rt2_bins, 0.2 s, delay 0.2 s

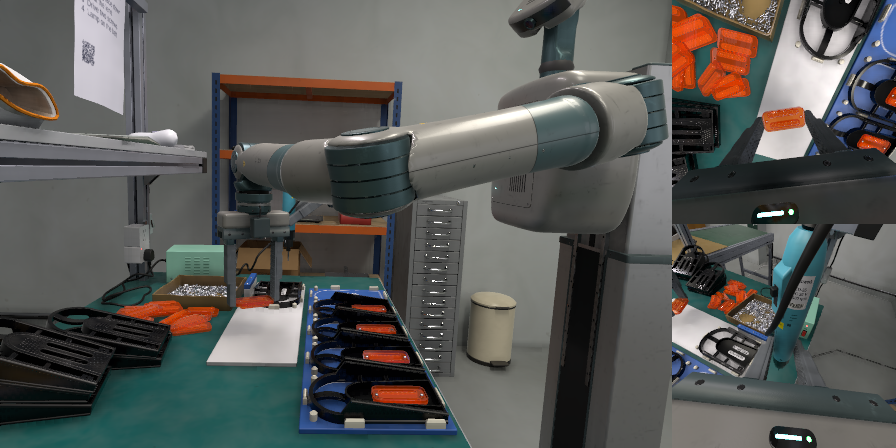R 622 -308 179, 77 29 -58, 35 -94 0, 36. L 657 90 75, -1 1 -100, -88 -47 0, 76. Base. Camera 531 885 328, -4 -99 -13, -100 3 4

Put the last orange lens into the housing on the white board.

0 128 128 128 128 128 128 204 124 87 128 129 129 171 112 128 128 128
